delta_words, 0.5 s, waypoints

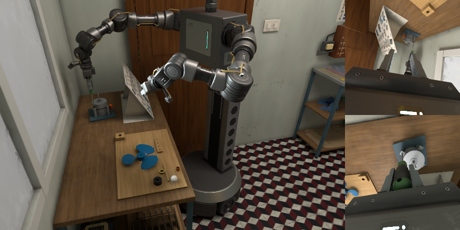R -502 618 1363, 0 100 0, -32 0 95, 33. L -126 515 1069, -45 62 64, -82 0 -57, 40. Base. Camera 842, -1 52 86, 100 2 0

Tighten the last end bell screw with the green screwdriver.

R down 5 near 2 cw 42 close 13 L down 1 tipaway 0 B500500500
